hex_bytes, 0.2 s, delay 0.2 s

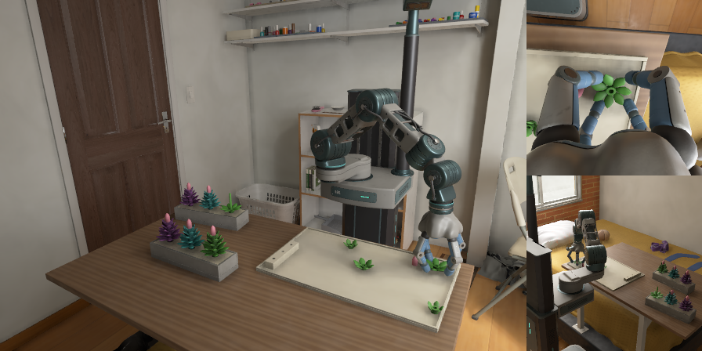R 470 572 929, 5 100 -3, 25 -4 -97, 56, tips 0 -38 158, 37 0 158, 0 37 158, -39 0 158. Base. Camera 601, -1 30 95, 100 4 0

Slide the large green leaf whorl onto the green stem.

7827766D7800800800BE7800800800800800800800800800800800800800800800
